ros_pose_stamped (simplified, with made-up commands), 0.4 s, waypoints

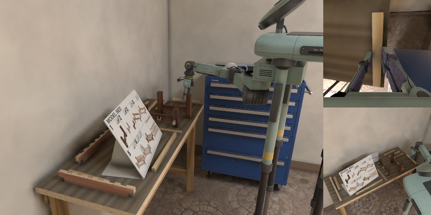R 797 -319 42, 7 18 -98, 24 -96 -16, 23. Base. Camera -53 1269 660, 52 -77 -36, -83 -55 -2
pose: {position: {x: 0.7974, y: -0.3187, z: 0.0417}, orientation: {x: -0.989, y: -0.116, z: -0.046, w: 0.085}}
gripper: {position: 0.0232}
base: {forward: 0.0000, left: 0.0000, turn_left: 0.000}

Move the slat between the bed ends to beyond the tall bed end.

pose: {position: {x: 0.7984, y: -0.3168, z: 0.0284}, orientation: {x: -0.988, y: -0.115, z: -0.041, w: 0.089}}
gripper: {position: 0.0001}
